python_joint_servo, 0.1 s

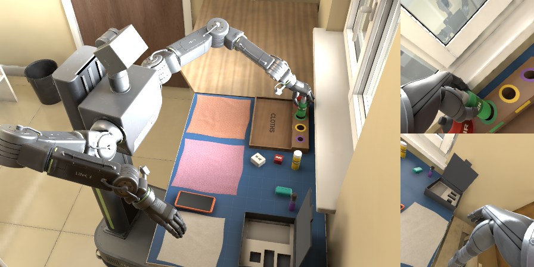R joints 21 137 -21 136 105 -32 35, 381 -345 228, 0 0 -100, 100 0 0, 81, tips 13 -10 103, 18 89 104, 3 90 105, -11 90 102, -24 88 86. L joints 108 65 -121 89 61 -42 52, 618 425 105, 14 6 -99, -97 -20 -15, 29, tips 13 -18 104, 18 -60 105, 3 -60 105, -11 -54 102, -23 -55 92. Torso joints 619. Base. Camera 745 -858 1247, -29 62 -72, 92 38 -5
right.servo_j([0.361, 2.394, -0.371, 2.368, 1.836, -0.551, 0.608])
right.gripper.move(0.081)
right.move_thumb(0.013, -0.010, 0.103)
right.move_index(0.018, 0.089, 0.104)
right.move_middle(0.003, 0.090, 0.105)
right.move_ring(-0.011, 0.090, 0.102)
right.move_little(-0.024, 0.088, 0.086)
left.servo_j([1.892, 1.137, -2.112, 1.547, 1.065, -0.730, 0.911])
left.gripper.move(0.029)
left.move_thumb(0.013, -0.018, 0.104)
left.move_index(0.018, -0.060, 0.105)
left.move_middle(0.003, -0.060, 0.105)
left.move_ring(-0.011, -0.054, 0.102)
left.move_little(-0.023, -0.055, 0.092)
torso.move(0.619)
base.move(0.000, 0.000, 0.000)

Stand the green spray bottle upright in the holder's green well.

left.servo_j([1.864, 1.130, -2.113, 1.538, 1.053, -0.707, 0.932])
left.gripper.move(0.014)
left.move_thumb(0.014, -0.036, 0.100)
left.move_index(0.017, -0.052, 0.103)
left.move_middle(0.003, -0.052, 0.103)
